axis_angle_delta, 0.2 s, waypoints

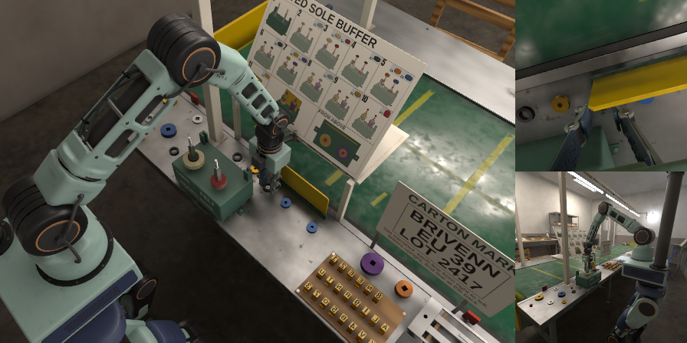R 529 -48 23, 1 0 -100, 1 -100 0, 29. Base. Camera 36 -508 1060, 40 41 -82, 72 -70 0

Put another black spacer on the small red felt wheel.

position: 0.0 0.0 0.9; gripper: 1.8
base: 0.0 0.0 0.0
